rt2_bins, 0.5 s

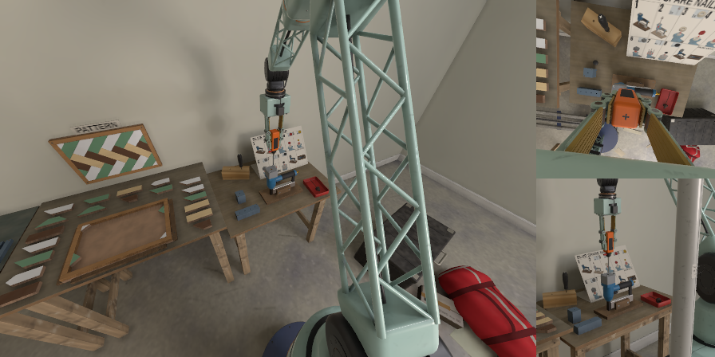R 857 -102 380, 1 0 -100, 15 -99 0, 41. Base. Head -18 41. Camera 59 184 867, 72 -23 -66, -30 -95 0

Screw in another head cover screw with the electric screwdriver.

0 128 128 128 128 128 128 208 128 128 128 128 128
